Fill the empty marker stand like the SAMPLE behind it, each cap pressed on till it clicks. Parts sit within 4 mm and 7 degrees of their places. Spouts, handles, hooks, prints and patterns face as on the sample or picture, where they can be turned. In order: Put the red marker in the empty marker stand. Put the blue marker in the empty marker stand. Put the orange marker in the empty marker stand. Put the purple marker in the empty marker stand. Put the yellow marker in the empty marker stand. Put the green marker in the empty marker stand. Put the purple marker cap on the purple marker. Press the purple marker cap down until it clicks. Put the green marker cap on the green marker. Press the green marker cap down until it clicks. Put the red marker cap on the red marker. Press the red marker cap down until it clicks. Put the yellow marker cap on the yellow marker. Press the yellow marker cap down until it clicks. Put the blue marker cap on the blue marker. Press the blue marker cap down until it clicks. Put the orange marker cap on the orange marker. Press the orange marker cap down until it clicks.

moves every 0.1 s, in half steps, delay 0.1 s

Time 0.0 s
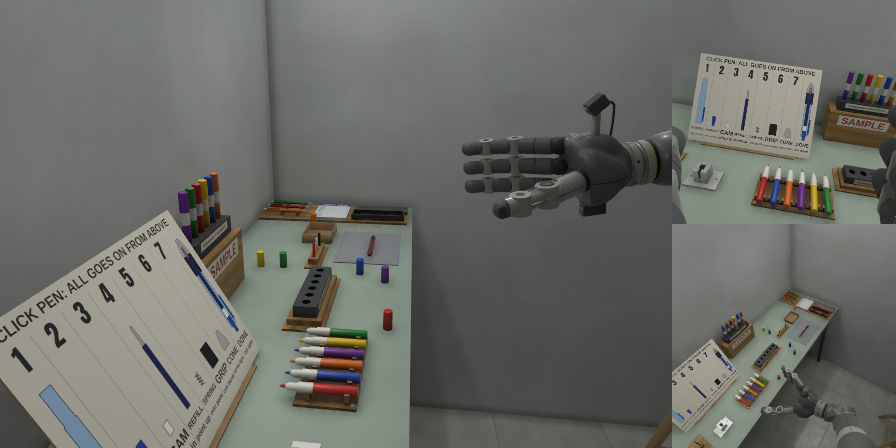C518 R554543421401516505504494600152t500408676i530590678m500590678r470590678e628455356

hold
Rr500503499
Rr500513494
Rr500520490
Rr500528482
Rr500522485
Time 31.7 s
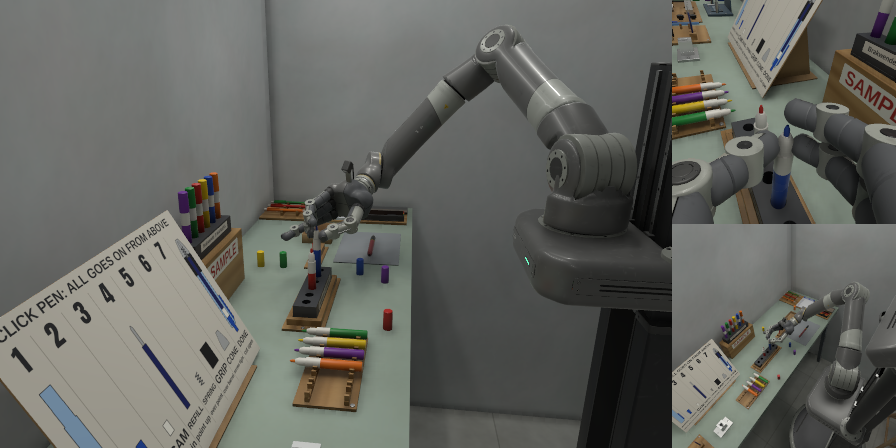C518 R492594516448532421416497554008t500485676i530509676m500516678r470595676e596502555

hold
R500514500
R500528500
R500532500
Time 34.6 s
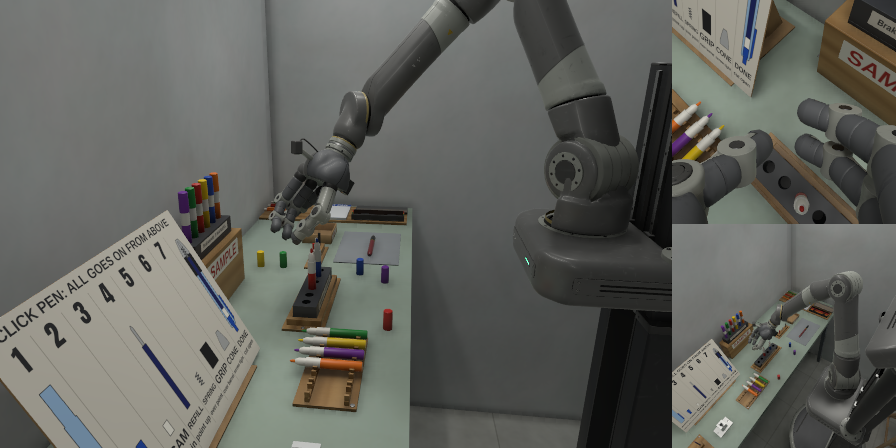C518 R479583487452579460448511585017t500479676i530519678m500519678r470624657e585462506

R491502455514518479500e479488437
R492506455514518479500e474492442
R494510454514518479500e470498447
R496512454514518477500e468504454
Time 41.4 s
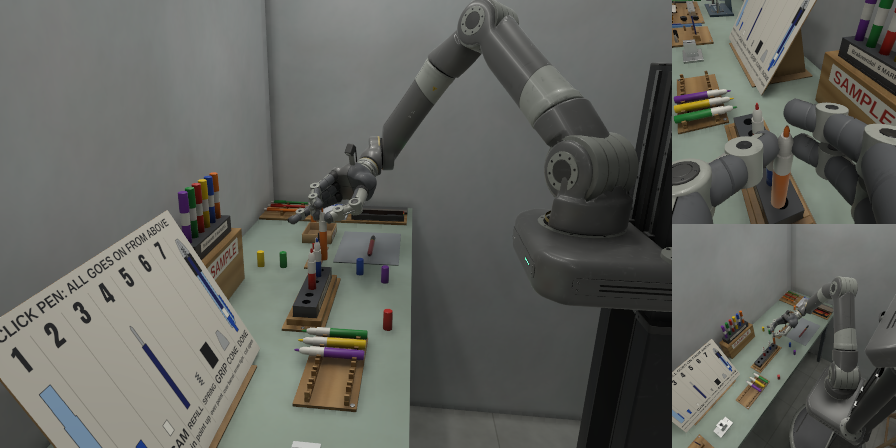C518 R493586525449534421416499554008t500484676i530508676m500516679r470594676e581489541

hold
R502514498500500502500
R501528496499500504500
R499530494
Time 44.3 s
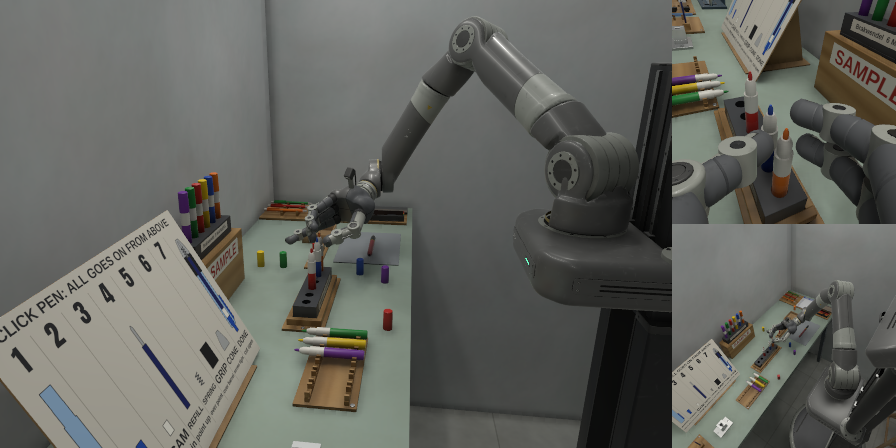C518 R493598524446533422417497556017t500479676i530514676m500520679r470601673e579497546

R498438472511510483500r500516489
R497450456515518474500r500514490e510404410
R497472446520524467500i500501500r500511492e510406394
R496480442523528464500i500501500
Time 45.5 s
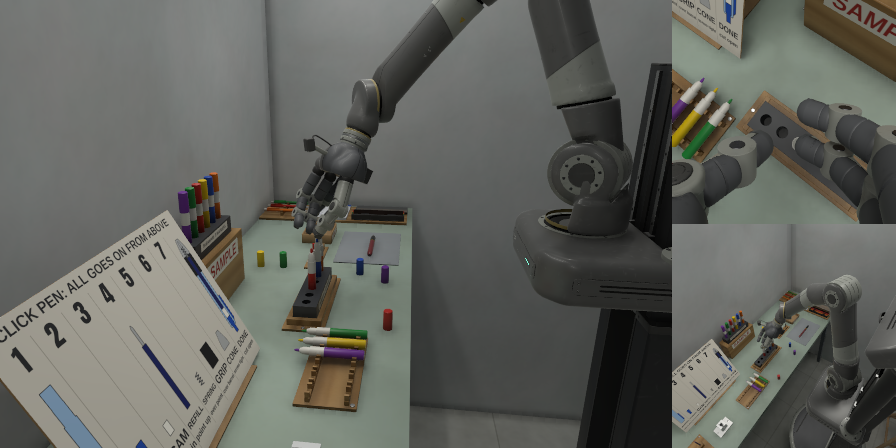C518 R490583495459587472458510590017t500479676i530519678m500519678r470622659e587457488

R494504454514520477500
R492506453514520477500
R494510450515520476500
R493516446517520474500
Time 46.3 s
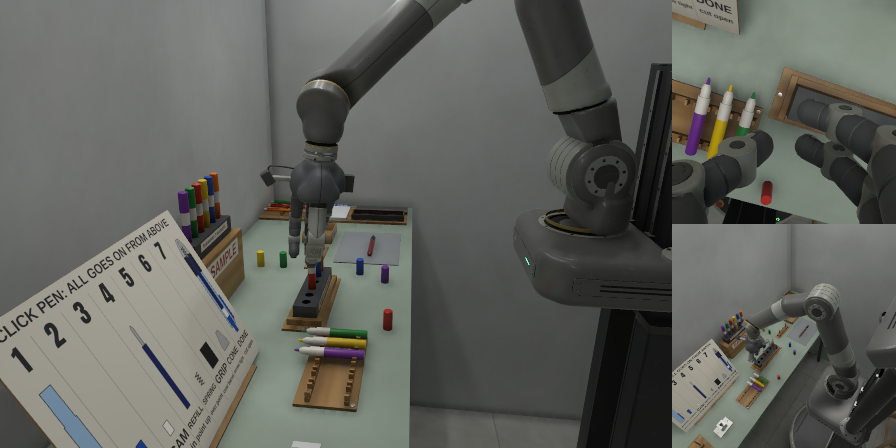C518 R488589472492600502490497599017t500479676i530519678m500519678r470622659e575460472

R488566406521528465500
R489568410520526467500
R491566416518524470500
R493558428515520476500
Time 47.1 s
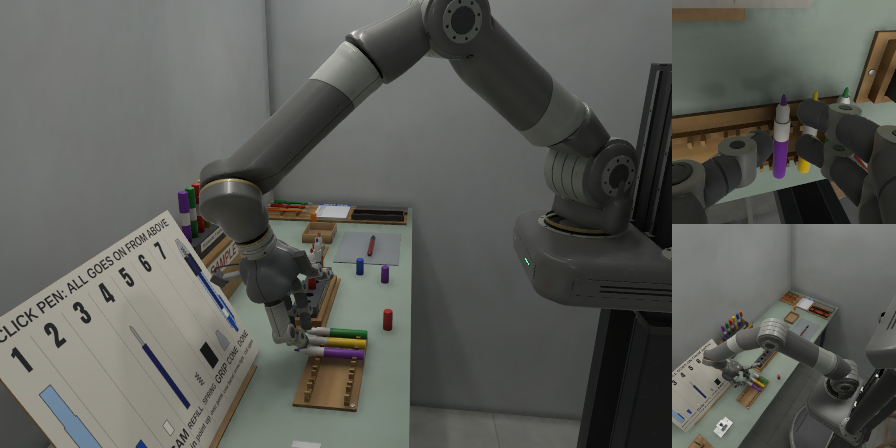C518 R485611442533592521515472595017t500479676i530519678m500519678r470622659e540489447

hold
hold
R501514506
R502528512498500500500
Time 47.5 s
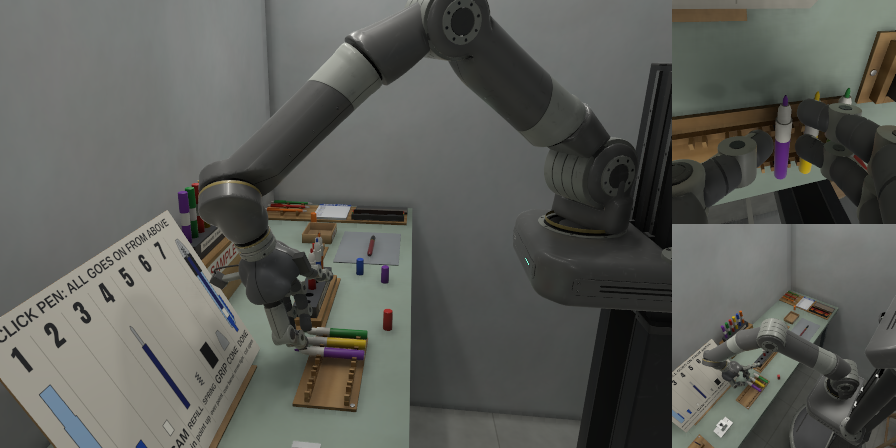C518 R485612442533592522515472595017t500479676i530519678m500519678r470622659e540489447

R502534512
R500532510498500502500
R502528510
R502522508
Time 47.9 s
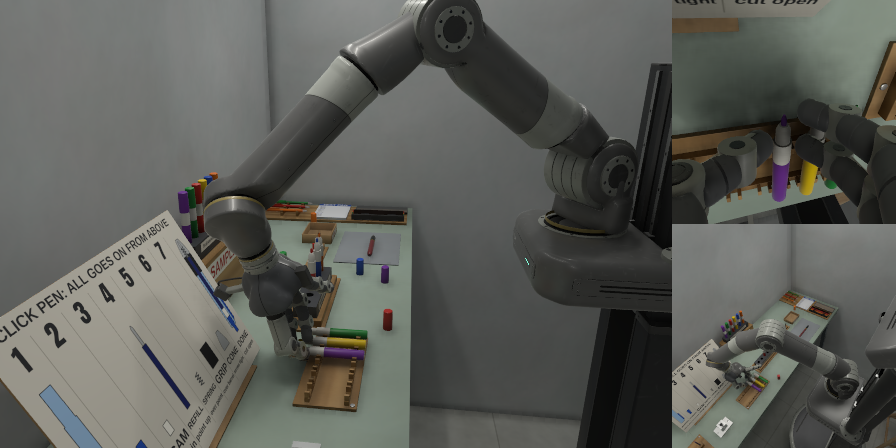C518 R486619445532592521515473595017t500479676i530519678m500519678r470622659e538492448

R501512504
hold
hold
hold
hold
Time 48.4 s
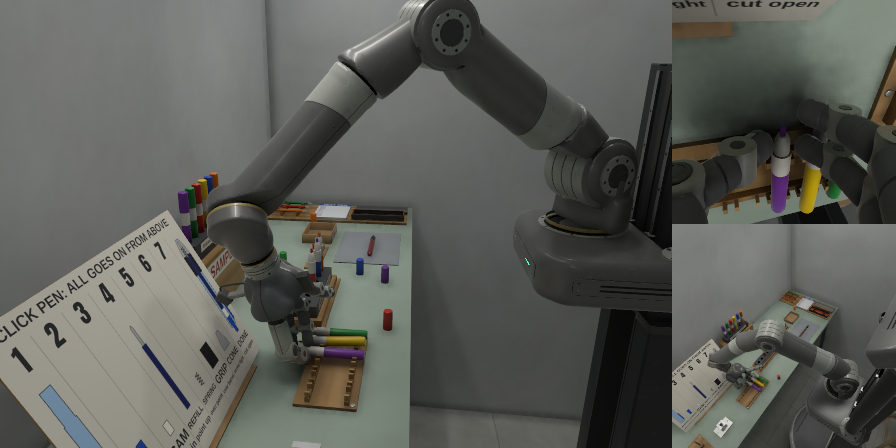C518 R486621445532592521515473595016t500479676i530519678m500519678r470622659e537493448

Rt500504500i500496500m500496500r500503498
Rt500505500m500495500
R500500500498498500500t500505500i500496500
R500498500t500502499i500499500m500499500
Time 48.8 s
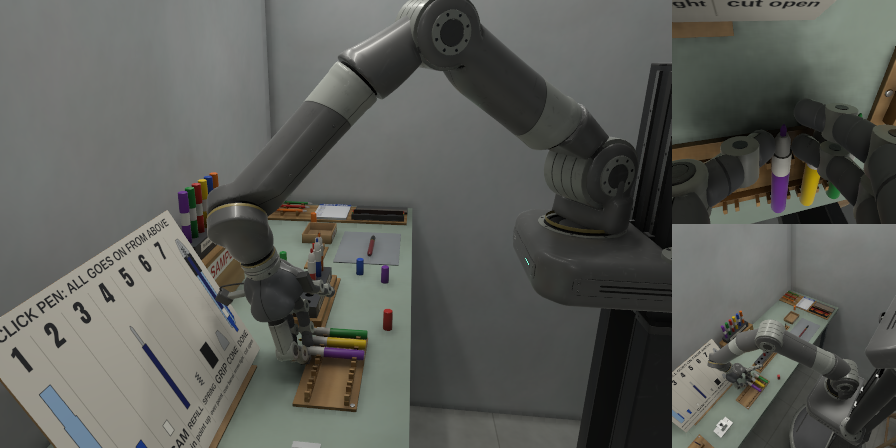C518 R486621445532592521515473595011t500482676i530516678m500516678r470624658e537493448

R500482498500500500500t500506497i500496498m500496498r500497503
R499464496t500511495i500493497m500492496r500493506
R502444500497494505500t500513494i500492496m500490495
R504432507488484511500t500513494i500493497m500488495r500492506
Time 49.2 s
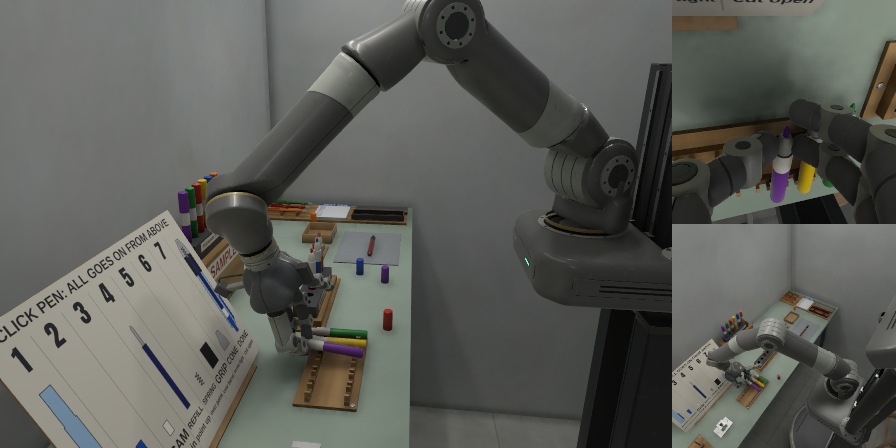C518 R486616445531593520514474596008t500485675i530511676m500516678r470620661e538491448

R508440519479474517500i500495498m500487495r500492506
R512458526472466520500t500512495i500496499m500484494r500492506
R510466527468464523500r500492505
R510466527466464523500r500492505
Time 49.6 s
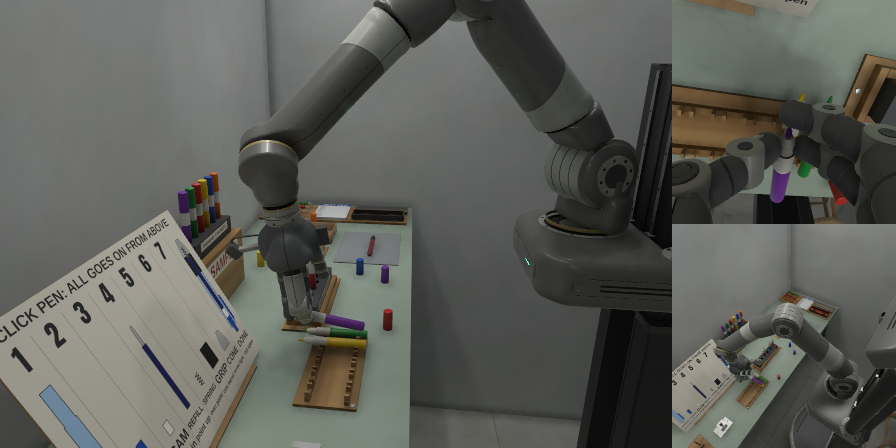C518 R487604448515599509495492600007t500486674i530505673m500516678r470611668e550476457

R510466527466462523500m500483494r500492505
R510468529467462525500t500511496r500492505
R508470527470466523500m500484494r500493504
R507472525472468520500t500510496r500496502e539482569
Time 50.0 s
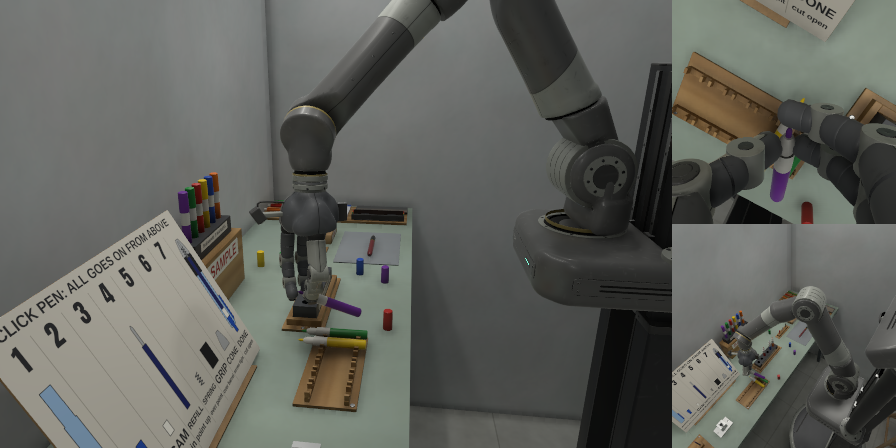C518 R489597454496599485466512593007t500486674i530504673m500516678r470602674e564465472

R505474525472470520500t500510496e533488569
R506474527470468521500t500509497i500501501m500485495r500499500
R507474525470468521500t500508497m500486495r500498500
R507476525470468521500t500507497r500498501
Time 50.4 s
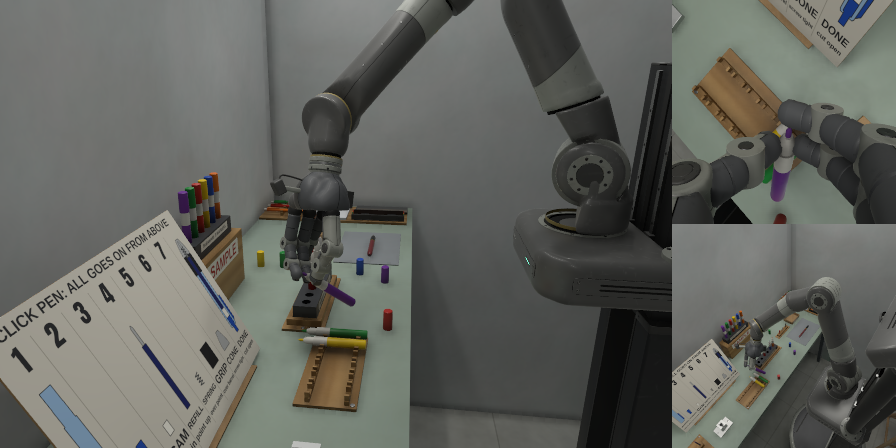C518 R490591459487592463442523578007t500486675i530504674m500516678r470598675e572462486

R508476529470466521500t500507497i500501500m500489496r500497501
R507478535466464522500t500506498
R508484537464462524500t500505498i500502501
R509490541464462524500m500488496
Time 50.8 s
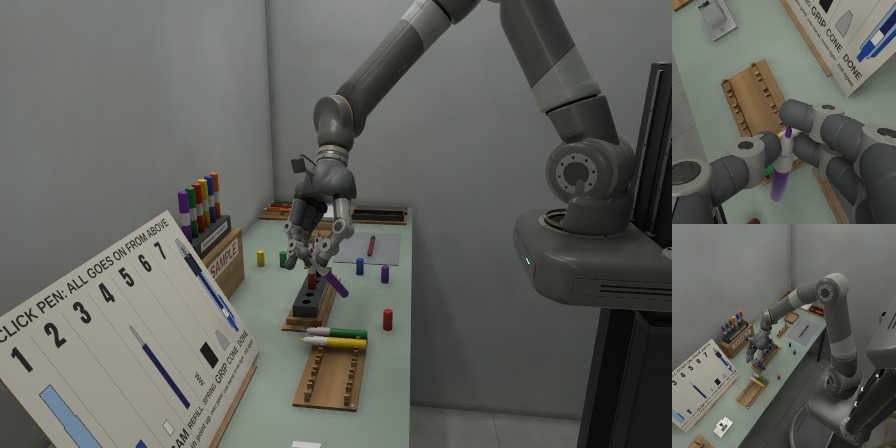C518 R492586465485578440420526554007t500486675i530505674m500516678r470595676e575464501

R509492545466462523500i500502501
R510496549466462523500
R511502551466460523500m500489496
R507506552466462523500t500505498
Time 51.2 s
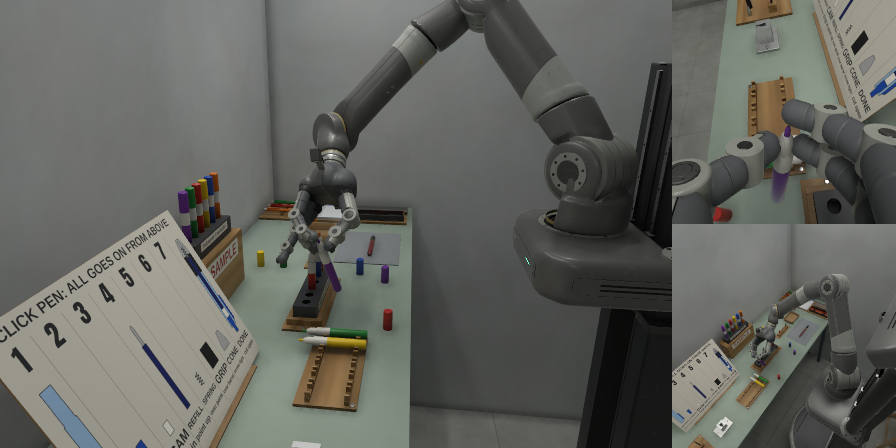C518 R494583475492558419404519522007t500485675i530507675m500516678r470595676e574476522

R500508549466464523500
R474512542472468520500
R447516531479474515500
R446516515486482509500
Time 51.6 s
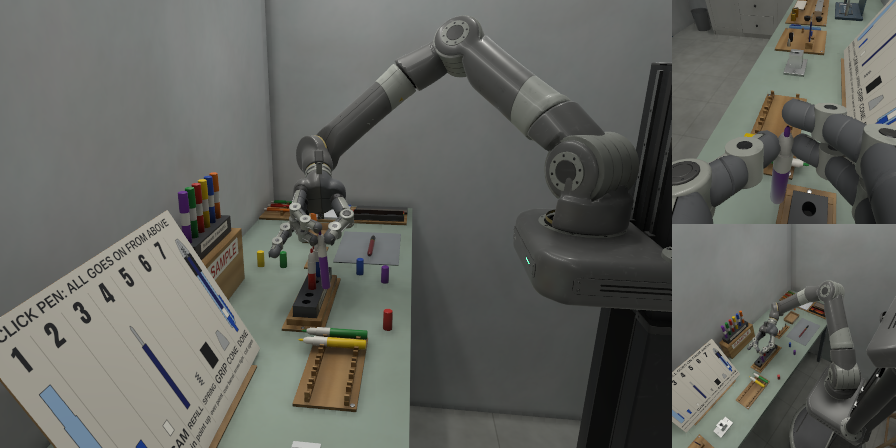C518 R492585485507538408400503494008t500485675i530507675m500516678r470595676e568497541

R460512504493490506500
R482504500
R496500499500500500500
hold
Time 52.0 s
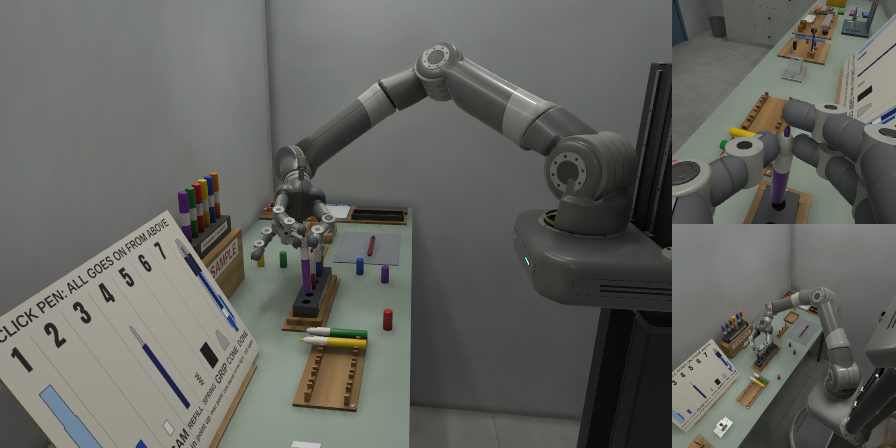C518 R485587486512534407401499487008t500485675i530507675m500516678r470595676e560510543

hold
R500512498503500504500
R501524496506500507500
R503526493503500505500
R502522491
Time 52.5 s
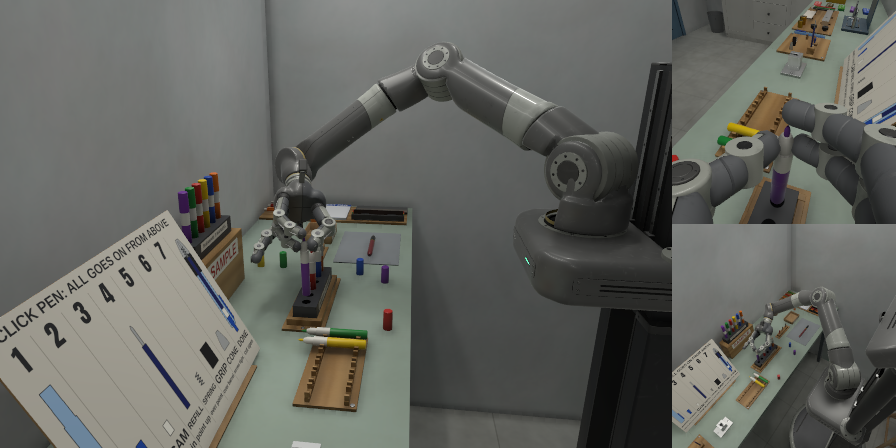C518 R485589486511536407401497487008t500485675i530507675m500516678r470595676e560510543

R501518494
R500514498
hold
hold
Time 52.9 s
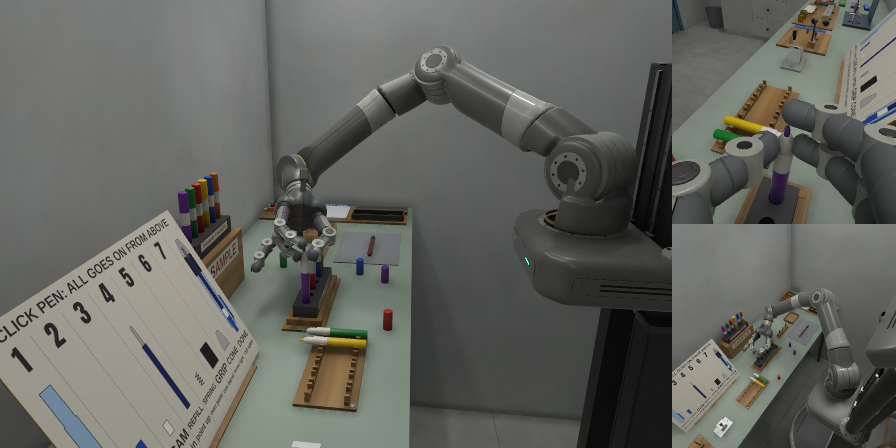C518 R485593485511536407401496487008t500485675i530507675m500516678r470595676e559512544

hold
R502508500504500501500
R500516500
R500520500506502501500
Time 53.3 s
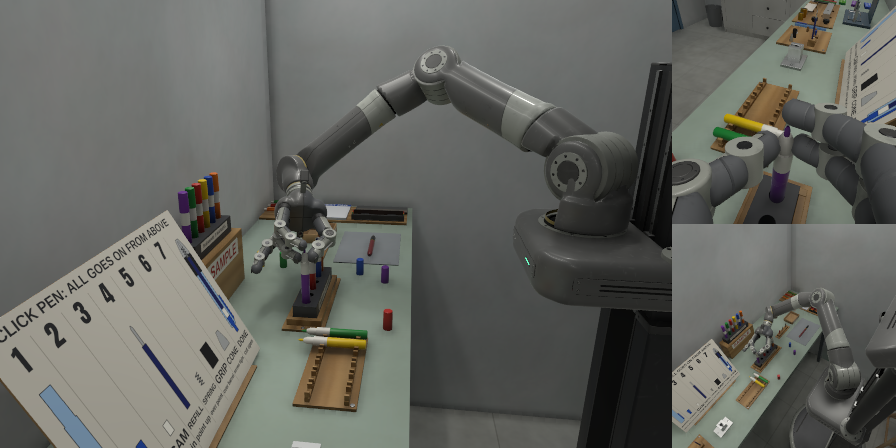C518 R485594485510537408401496487008t500485675i530507675m500516678r470595676e559512544

R500522500508502500500
R500520500506500501500
R500516500504500501500
R500510500504500501500
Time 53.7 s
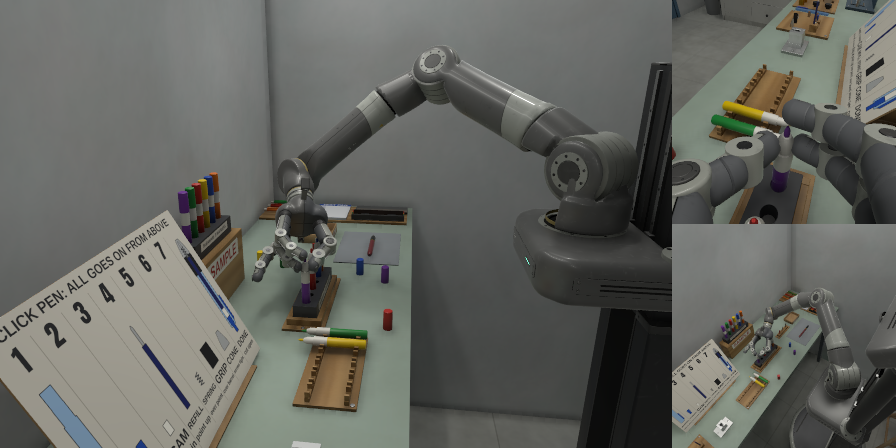C518 R485599485510541410401496488008t500485675i530507675m500516678r470595676e558512543

hold
hold
hold
Rt500504499m500491497
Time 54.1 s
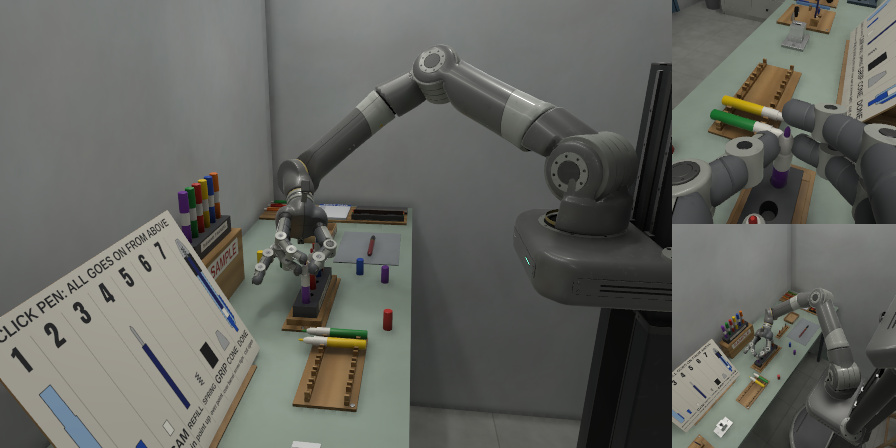C518 R485600485510543410401496487008t500485675i530507675m500516678r470595676e558512543

R500502500500502500500t500501500m500497499
Rt500499500i500501500m500501500
R500500500500502500500t500498500i500502500m500502500
R500500500500502500500t500497500i500504500m500503500
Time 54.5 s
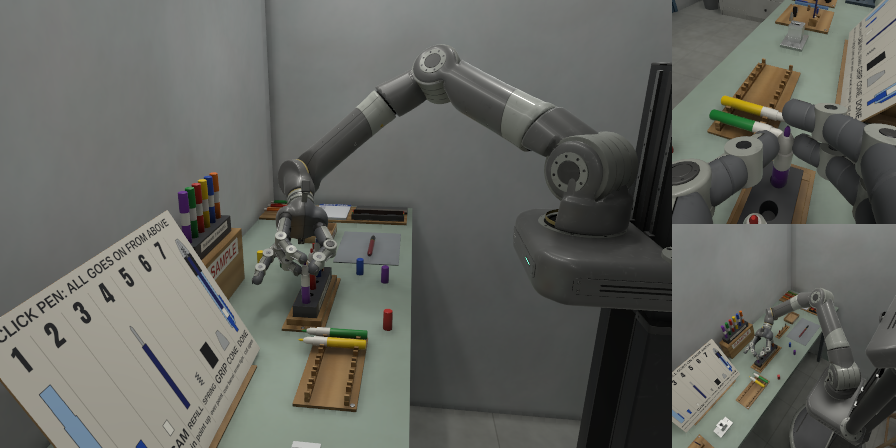C518 R485600485509543410401496488010t500484676i530508675m500517679r470595676e558512543

R500498500500502500500t500497500m500503500
R500482500i500504501r500502499
R502462498t500498500i500506502m500501500r500515492
R506446491507506494500t500498500i500506502m500499500r500517491
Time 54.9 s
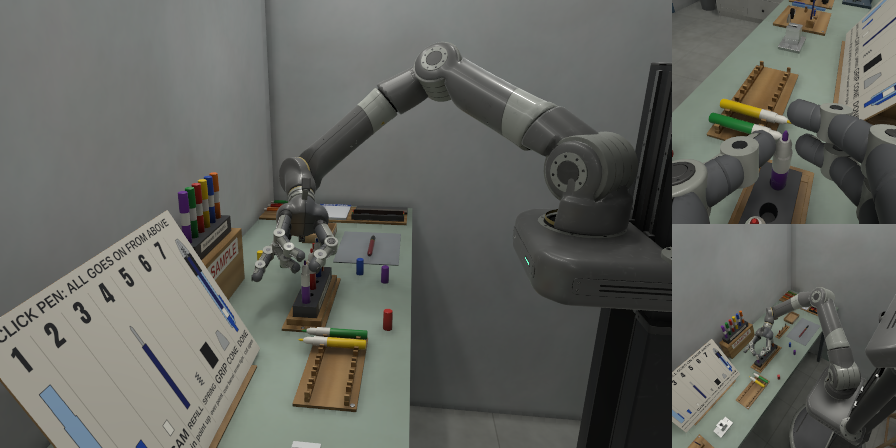C518 R485598485508543410401496490016t500481676i530512676m500520679r470596676e559510543

R510440481516516488500i500506502r500516490
R516452470525528482500r500515489
R521472463530538477500r500513490
R522482461532542475500r500509493
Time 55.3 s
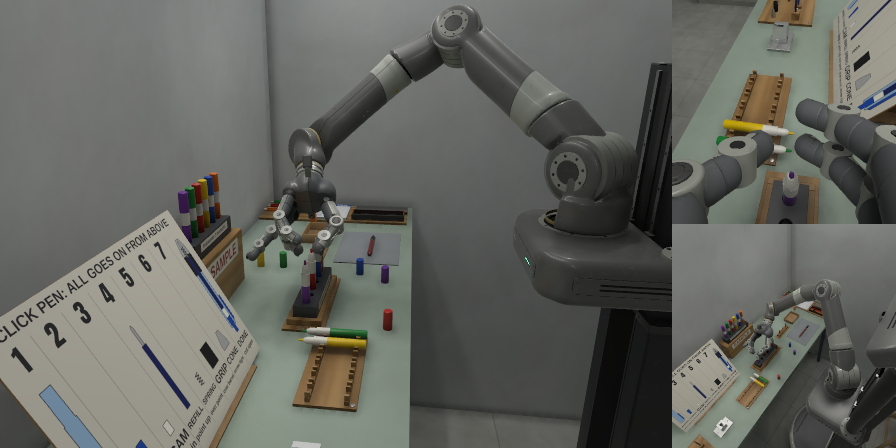C518 R487587480499555417400507506016t500479676i530518678m500519679r470616663e565493535

R520484459532540475500r500506496
R520484459532540475500
R520484459532540477500i500501500
R520482459534540477500
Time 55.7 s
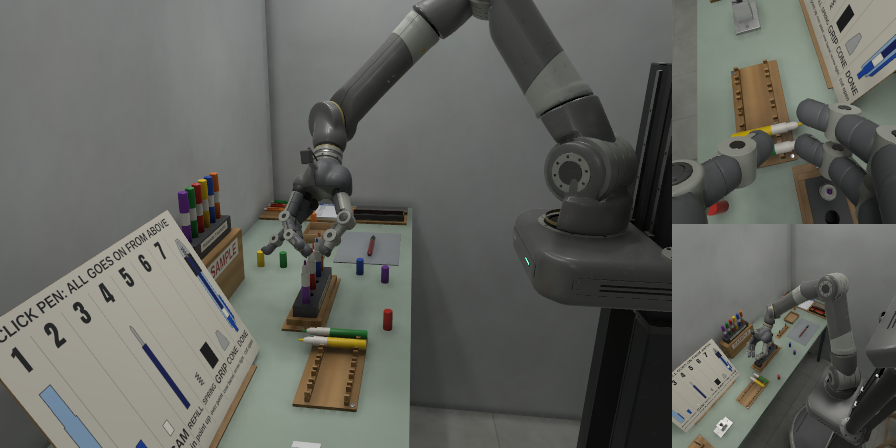C518 R491584471488575435411520540016t500479676i530518678m500519679r470625657e574470514

R518484459534540477500
R515490462530538477500
R511494465528538478500
R508500468528536478500
